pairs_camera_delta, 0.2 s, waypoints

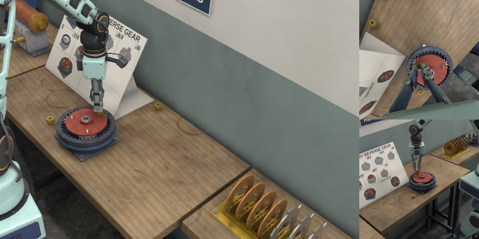R -250 -48 1308, -7 77 64, 4 64 -77, 13. Base. Camera 934, 7 -77 -64

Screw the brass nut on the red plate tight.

position x=+0 y=+2 z=+1 rotation rx=-0.2 ry=+1.7 rz=+1.4
